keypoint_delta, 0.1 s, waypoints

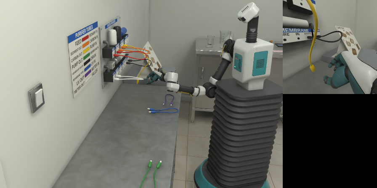R 50 749 1963, -75 63 19, -8 -38 92, 17, tips 15 25 124, 15 69 125, 7 44 74, -10 40 66, -21 39 59. Base. Camera 1668, 0 40 92, 100 0 0

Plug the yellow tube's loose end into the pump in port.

R484499502500502496499499505t500500500i500500500m500500500r500500500l501499500 B500500500
